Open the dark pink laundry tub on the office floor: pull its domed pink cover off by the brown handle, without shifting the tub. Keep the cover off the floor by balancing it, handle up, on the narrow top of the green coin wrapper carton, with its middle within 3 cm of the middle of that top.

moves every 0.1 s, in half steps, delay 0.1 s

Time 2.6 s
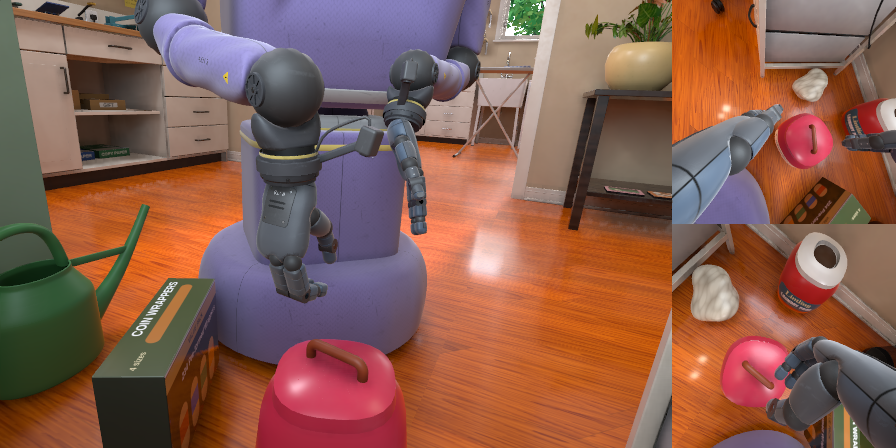C518 R501547359538574556458567439027t517519605i526562606m507562606e446477405 L518530392425551458439423516027t551412563i526369584m507369584e568482483

L504510487506454543500e496500505
L504510487507456541500
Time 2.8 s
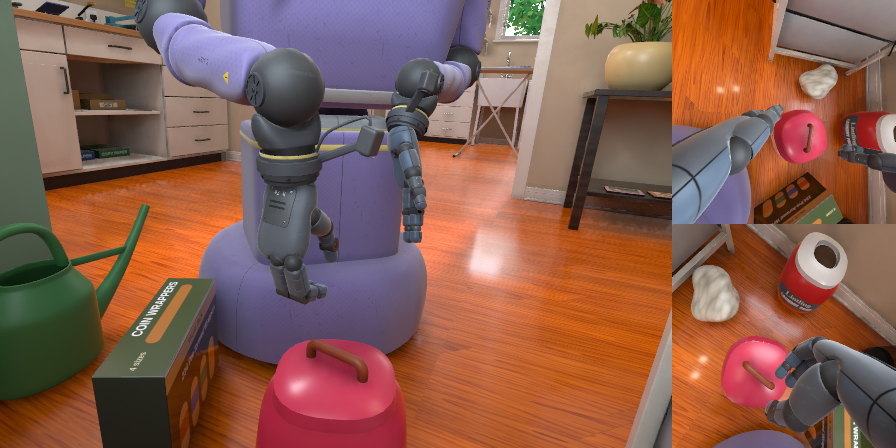C518 R501547359538574556458567439029t517518605i526563606m507563606e446477405 L518531390426540446451413504027t551412563i526369584m507369584e568482484

L502510486507456541500
L502510487506458538500
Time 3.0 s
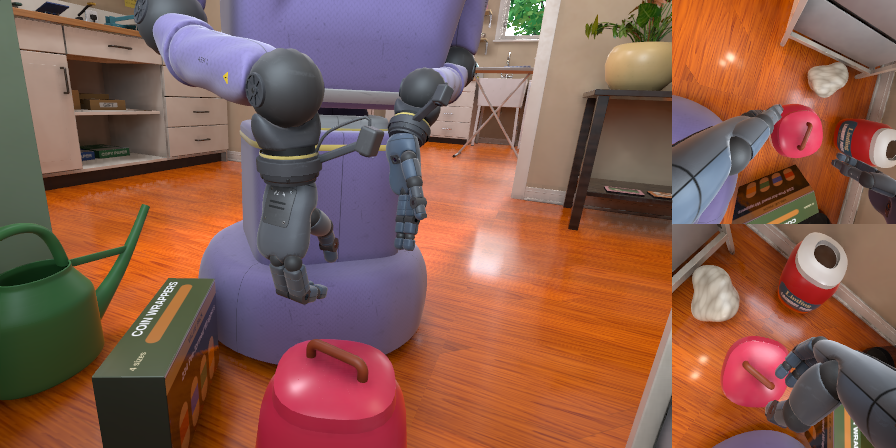C518 R501547359538574556458567439029t516518605i526563606m507563606e446477405 L518532388429532438461408497027t551412563i526369584m507369584e566482484

L503508488504462533500
L502506492503472526500
